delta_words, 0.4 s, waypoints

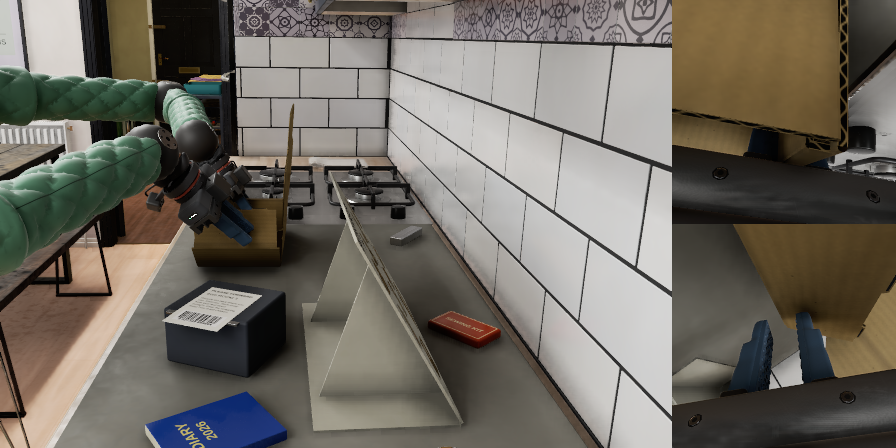R -152 322 1046, 63 70 33, -2 -41 91, 21. L -164 380 1329, 59 81 2, -3 0 100, 9. Base. Camera 414, 0 28 96, 100 -1 0

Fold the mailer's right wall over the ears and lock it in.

R right 2 down 1 away 18 tipaway 0 open 45 L down 1 near 2 tipright 1 close 3 B500500501
